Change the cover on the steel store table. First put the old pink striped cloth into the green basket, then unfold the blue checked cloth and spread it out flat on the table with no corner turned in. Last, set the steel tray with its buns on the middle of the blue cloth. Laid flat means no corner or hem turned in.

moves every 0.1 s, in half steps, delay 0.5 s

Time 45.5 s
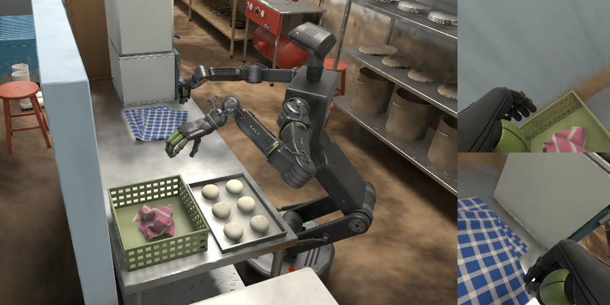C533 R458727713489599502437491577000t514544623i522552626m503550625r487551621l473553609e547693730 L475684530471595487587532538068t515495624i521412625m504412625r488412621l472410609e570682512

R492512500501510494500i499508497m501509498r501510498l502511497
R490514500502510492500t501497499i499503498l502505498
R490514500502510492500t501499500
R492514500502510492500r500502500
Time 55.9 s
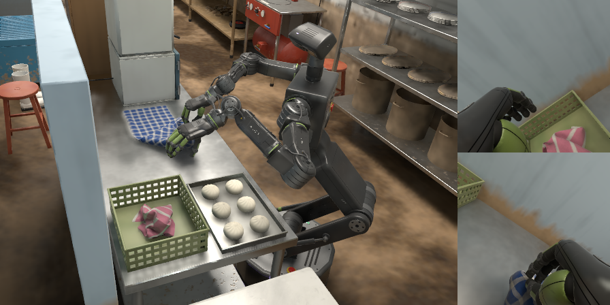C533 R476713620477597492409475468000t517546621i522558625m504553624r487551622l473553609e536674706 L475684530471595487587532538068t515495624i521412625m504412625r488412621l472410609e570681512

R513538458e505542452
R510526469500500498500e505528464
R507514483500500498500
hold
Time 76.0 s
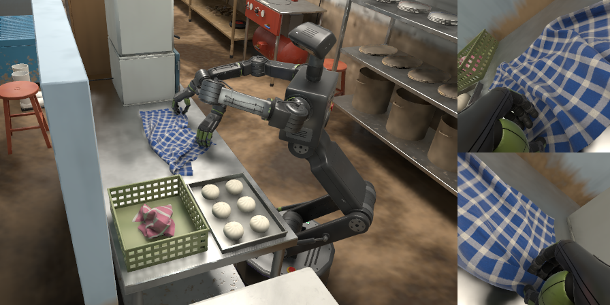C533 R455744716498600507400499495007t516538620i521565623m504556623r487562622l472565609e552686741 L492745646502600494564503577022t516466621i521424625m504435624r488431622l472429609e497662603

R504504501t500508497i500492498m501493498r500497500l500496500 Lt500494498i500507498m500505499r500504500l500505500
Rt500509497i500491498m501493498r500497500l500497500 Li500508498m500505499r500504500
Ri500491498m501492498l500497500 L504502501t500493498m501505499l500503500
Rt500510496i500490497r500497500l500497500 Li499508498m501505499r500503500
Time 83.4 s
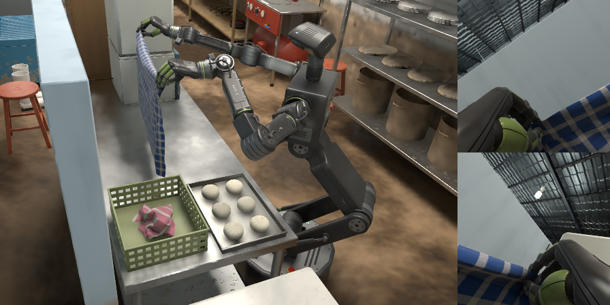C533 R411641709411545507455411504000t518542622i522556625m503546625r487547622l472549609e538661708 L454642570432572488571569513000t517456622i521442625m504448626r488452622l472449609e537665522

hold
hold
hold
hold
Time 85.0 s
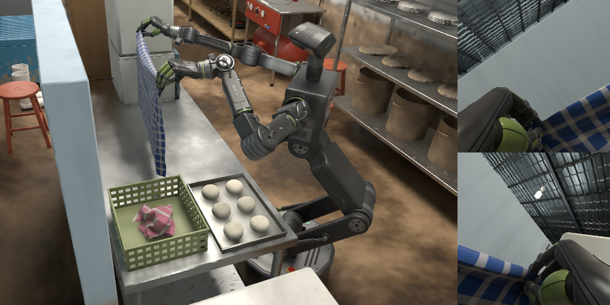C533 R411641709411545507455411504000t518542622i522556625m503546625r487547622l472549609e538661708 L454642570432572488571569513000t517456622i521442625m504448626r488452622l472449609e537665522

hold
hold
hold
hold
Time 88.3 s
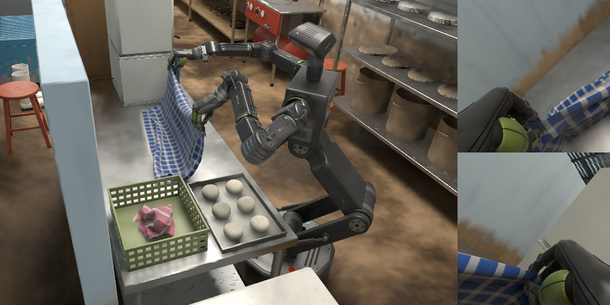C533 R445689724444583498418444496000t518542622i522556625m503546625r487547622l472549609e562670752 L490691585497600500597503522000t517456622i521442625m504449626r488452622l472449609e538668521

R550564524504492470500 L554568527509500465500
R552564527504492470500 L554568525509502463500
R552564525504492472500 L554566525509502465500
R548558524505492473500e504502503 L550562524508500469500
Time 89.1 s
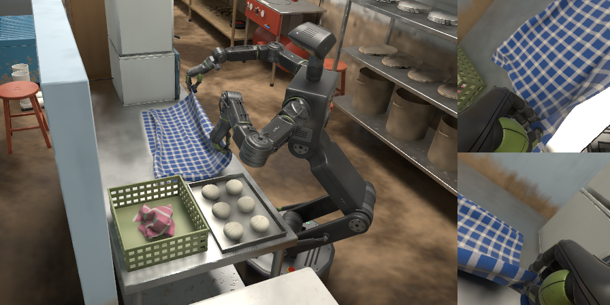C533 R469719734484599497403483484000t518542622i522556625m503546625r487547622l472549609e573674760 L516721596549587511584450520000t517456622i521442625m504449626r488452622l472449609e536671522

R518518510504498489500 L520520510502500490500
R511506504501498494500 L511506504
hold
L502498500
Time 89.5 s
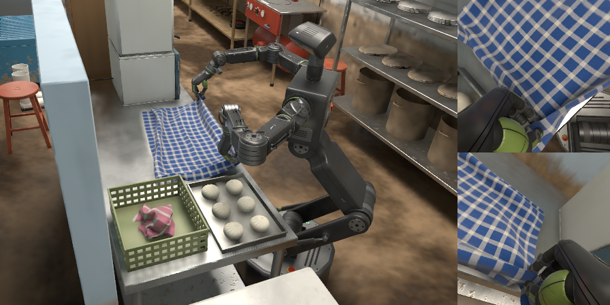C533 R479731739505600501402505478000t518542622i522556625m503546625r487547622l472549609e574675761 L528733601565575515573434517000t517456622i521442625m504449626r488452622l472449609e533671523

hold
hold
hold
R500500500
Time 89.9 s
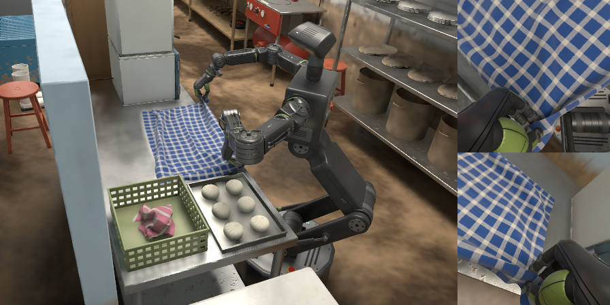C533 R482735740513599503404514477000t518542622i522556625m503546625r487547622l472549609e573676760 L531737603569570516568429516000t517456622i521442625m504449626r488452622l472449609e531672524

R498500502
hold
hold
hold
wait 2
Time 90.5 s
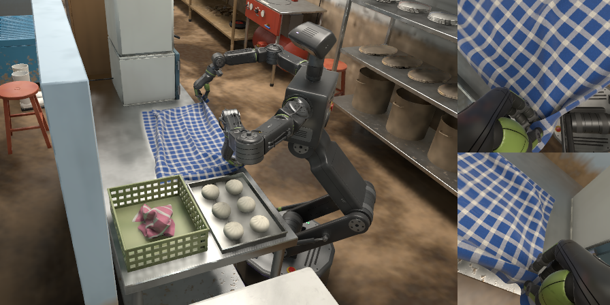C533 R482735740513599503404513477000t518542622i522556625m503546625r487547622l472549609e573676760 L531737603569571516569429516000t517456622i521442625m504449626r488452622l472449609e531672525

hold
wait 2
Rt499510496i498492497m501499498r500503500l499503500 Lt500490496i500509497m500505497r500497500l499498500
Rt498497500i499502499m500510500r500511501l498513501 Lt499504500i500499499m500494499r499490501l499492501
Rt498484502i499512500m500519500r500519500l499519501 Lt498517503i500491500m500487500r499478502l499484501
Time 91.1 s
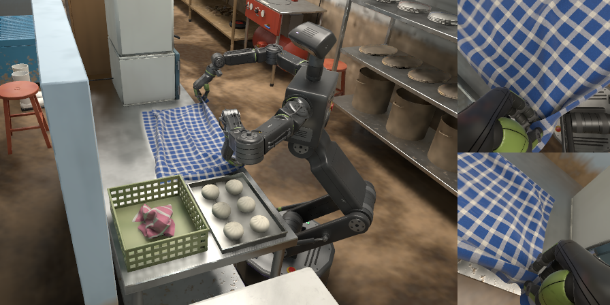C533 R482735741513599503404513477000t518542622i522556625m503546625r487547622l472549609e572676760 L531737603569571516569429516000t517456622i521442625m504449626r488452622l472449609e531672525

Rt498481502i500513500m500521500r500515500l501520500 Lt498520503i500488500m500482500r500484500l501483500
Rt498484502i500512501m501515500r501508499l502511499 Lt498517502m500487500r501492498
Rt499493501i500505500m501508500r500507500l501506499 Lt499508500r501496498l501493499
Lt500502500i500499500
hold
Ll500499500
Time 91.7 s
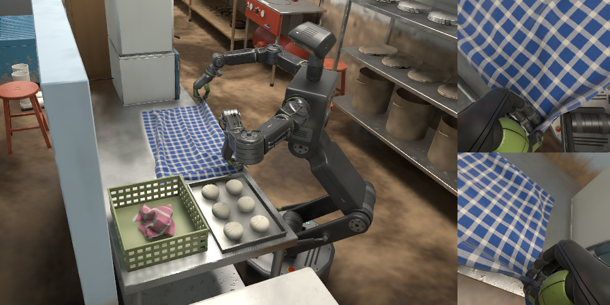C533 R482735741513599503404513477011t516535623i521562625m503559625r487561622l471563610e572676760 L531737603569571516569429516011t516465623i521437625m504440625r487437623l471438610e531672525

hold
L500496500
R502496500
L500496500
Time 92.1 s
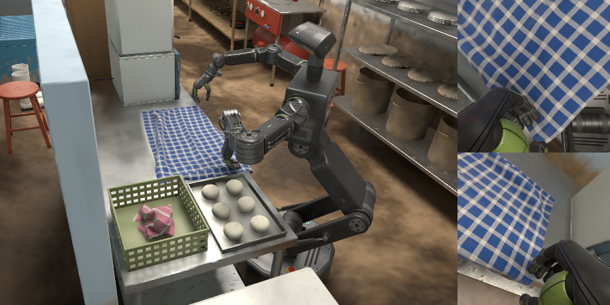C533 R482735741513599503404513477031t515524624i521570625m504570625r487570622l472572609e572676760 L531737603569571516569429516031t515476624i521430625m504430625r488430621l472428609e531672525

R502494500 L500494500
R502494500
R502494500 L500496498
R502488500 L498488498
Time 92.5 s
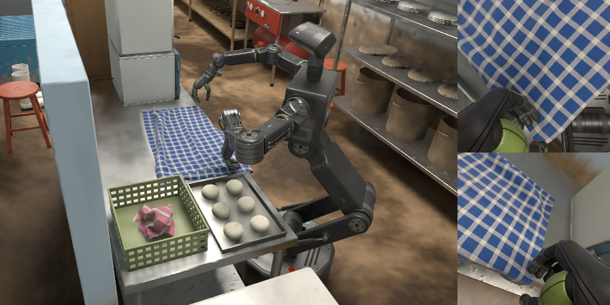C533 R482735741513599503404514477031t515524624i521570625m504570625r487570622l472572609e572676760 L531737603569570516569429516031t515476624i521430625m504430625r488430621l472428609e531672525

R502478500 L494478499
R502460498 L486464497
R504444499 L476450495
R506444499500500502500 L462444498500502508500
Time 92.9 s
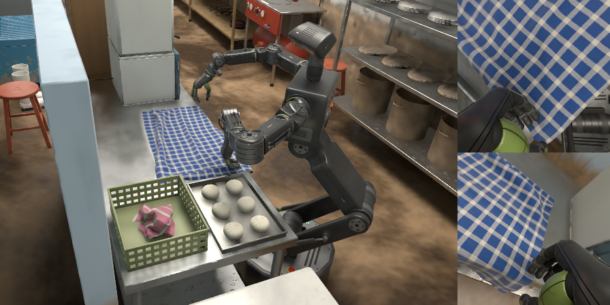C533 R482735741513599503404513477031t515524624i521570625m504570625r487570622l472572609e572676760 L531736603569570516569429516031t515476624i521430625m504430625r488430621l472428609e531672525

R509454498499502506500e513476507 L444444503498508518500
R511464498498502508500 L429448508497512526500
R513468498498502510500 L418454512496512530500
R513470496498502512500 L412456513496514532500
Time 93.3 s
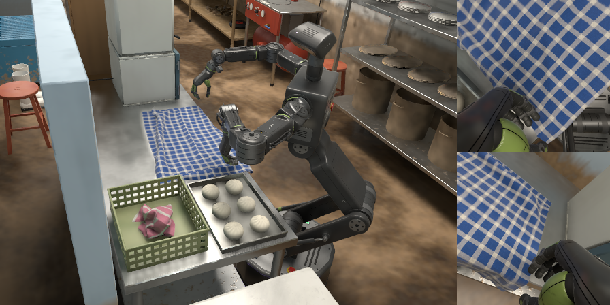C533 R482729740513599503404513477031t515524624i521570625m504570625r487570622l472572609e573674760 L528731602569571516569429516031t515476624i521430625m504430625r488430621l472428609e532671524

R515472495498502512500 L412458513495514534500
R515472495498504512500 L413460515495514534500
R514472493498504512500 L416464520495514534500
R514476493498502510500 L421474537498514532500
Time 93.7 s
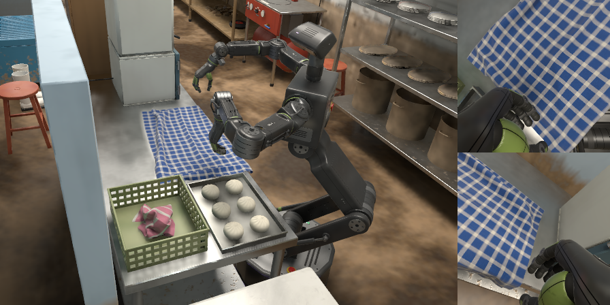C533 R483719740509600502403509478031t515524624i521570625m504570625r487570622l472572609e576669762 L514720603559580511579440513031t515476624i521430625m504430625r488430621l472428609e529667526

R511480494498500510500 L424484556500516529500e462472547
R509482494498500508500 L429492569503518527500e461472551
R509484494496500507500 L433498578505518527500e460480555
R508484491498498508500 L437502579505518525500
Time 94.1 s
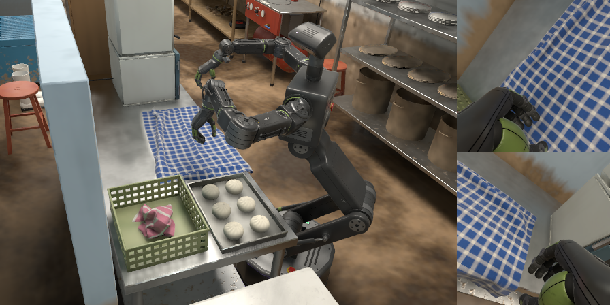C533 R486713739500600500402500480031t515524624i521570625m504570625r487570622l472572609e582668765 L493712606539592503592461505031t515476624i521430625m504430625r488430621l472428609e523662532

R509484494498500508500 L437504579503518525500
R510484492498500508500 L437502579505518525500
R508484491499500506500 L437502579505518525500e467498561
R508484491499500506500 L439504580505518525500
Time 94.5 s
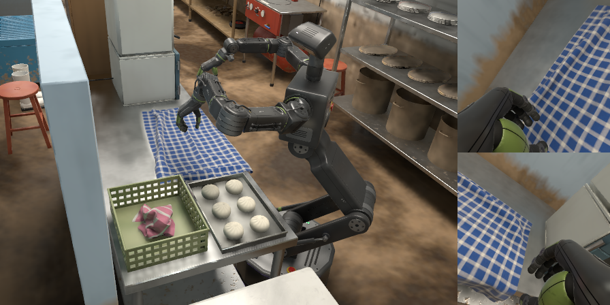C533 R487709737493600499402493481031t515524624i521570625m504570625r487570622l472572609e586668766 L476709619518598500598482492031t515476624i521430625m504430625r488430621l472428609e516656541

R510484490498500508500 L441510582505516524500
R510486490498500508500 L446516585506514522500
R508486489496500507500 L454524587506510520500
R511486488496500507500 L460530588507508518500e474526580
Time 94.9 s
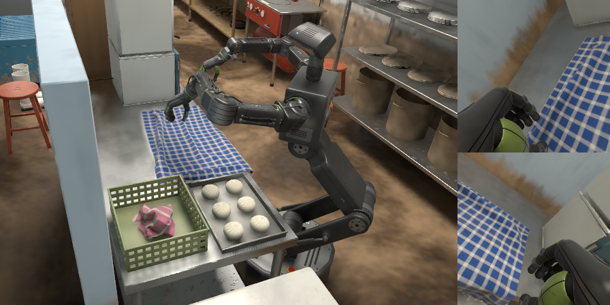C533 R489707735487599498403487480031t515524624i521570625m504570625r487570622l472572609e590668768 L461710636500600502598500478031t515476624i521430625m504430625r488430621l472428609e507655554

R511488486498500508500 L462534590507508516500e480526580
R511488488498500508500 L464534587507508516500e484532578
R511488488498500508500 L467534581507508516500e489536573
R508490489499500506500 L475526564507506514500
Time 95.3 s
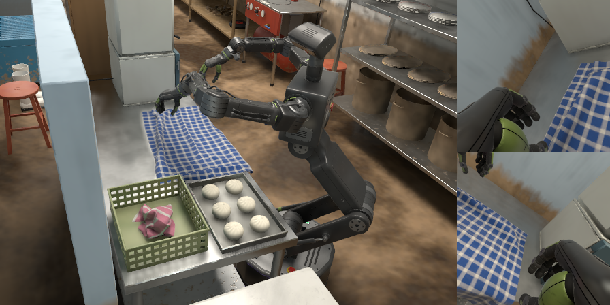C533 R490703733481598496404481481031t515524624i521570625m504570625r487570622l472572609e593668769 L446714657483598506593518467031t515476624i521430625m504430625r488430621l472428609e499658573

R505494493499500504500 L484518542
R503496495 L492508521503502505500
hold
hold
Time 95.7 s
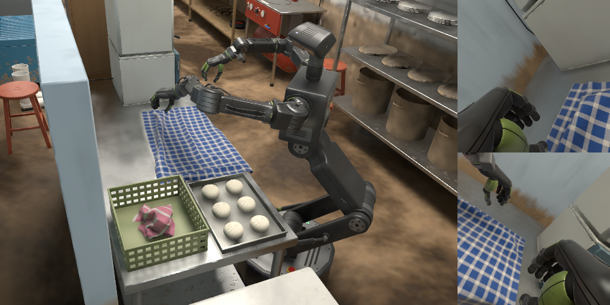C533 R492701731476597495405476481031t515524624i521570625m504570625r487570622l472572609e595668769 L438720675473596511588529462031t515476624i521430625m504430625r488430621l472428609e497662586

hold
hold
hold
hold
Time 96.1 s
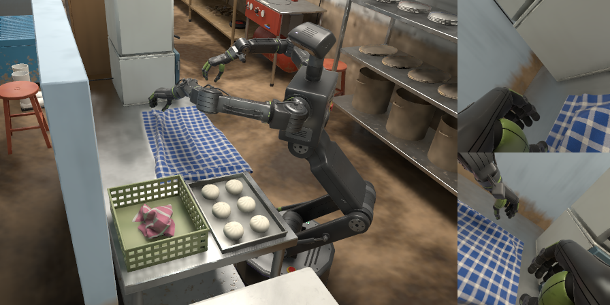C533 R492701730473596495406473481031t515524624i521570625m504570625r487570622l472572609e597668770 L435724683468594514585535461031t515476624i521430625m504430625r488430621l472428609e496667596

R501498496
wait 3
Lt508497501i500493501m500498501
Lt534481495i501476500m500482504r499492502l500498500
Lt549461482i503450490m500460502r498477502l497490500
Lt543444465i505442477m500431484r496446491l492471493
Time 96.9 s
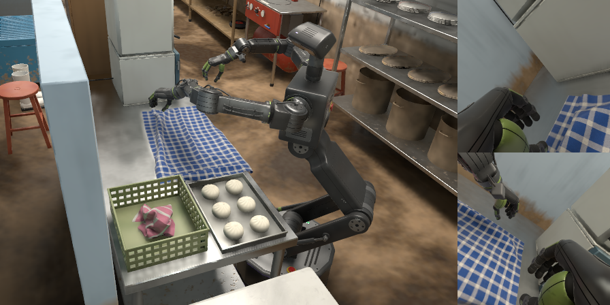C533 R492701730474596495406473481031t515524624i521570625m504570625r487570622l472572609e597668770 L435724683468594514585535461031t515476624i521430625m504430625r488430621l472428609e496667595

Lt513440456i504457477m501437475r496436476l490461484
Lt489454464l492464479
Lt492479482i501492493l496482487
Lt494494496i500499500m500500499r500496495
Lt499506508i501507506m500535520r501515511l500503503
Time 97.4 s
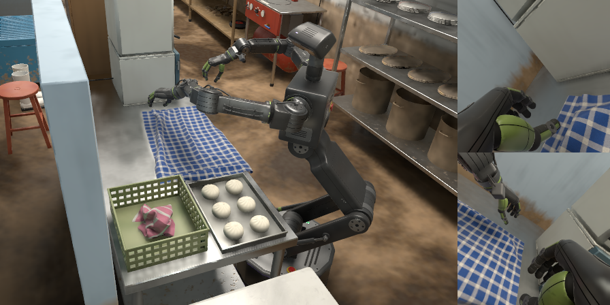C533 R492701730474596495406473481031t515524624i521570625m504570625r487570622l472572609e597668770 L435724683468594514585535461039t557451616i523393622m504401629r486414624l471421610e496667595

Lt490512515i502519515m500589511r504566520l504530514
Lt481518516i502524516m501604467r506600488l513570501
Lt477515510i502518511m501571440r506584447l516575468
Lt481509504i501510505l508547451
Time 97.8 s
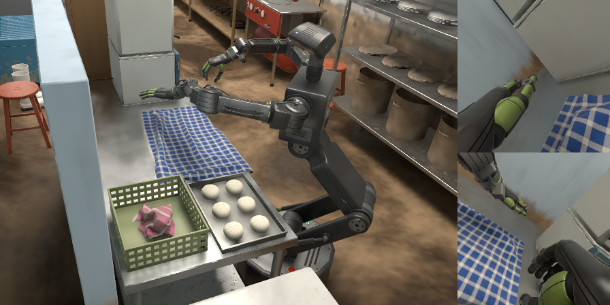C533 R492701730474596495406473481031t515524624i521570625m504570625r487570622l472572609e597668770 L435724683468594514585535461029t561399575i527361602m505349605r483357600l461382590e496667595

Lt491505501i500506503l505513465
Lt498503500m500499494l503500489
Lt500503501r500499495l501499495
L500506498i500501500
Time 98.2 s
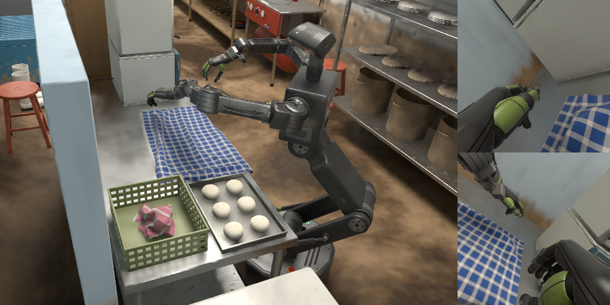C533 R492701730474596495406473481031t515524624i521570625m504570625r487570622l472572609e597668770 L435724683468594514585535461000t542415593i529384619m505459585r489458593l473451593e496667595

L498518498t500502501r500500498l501500498
L492542498502498500500t500501500r500500499l500500499
L486566497502498502500
L484580497501498504500r500499500e498550520
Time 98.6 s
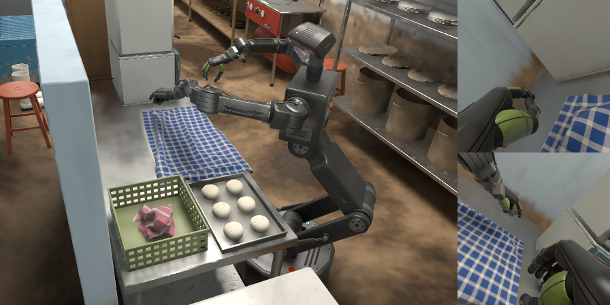C533 R492701730474596495406473481031t515524624i521570625m504570625r487570622l472572609e597668770 L435724683468594514585535461000t533420594i529389621m506460565r490463562l478464558e496667595

Re500496500 L486584497501498504500
R503496496 L490568498
L496544497
L501532496
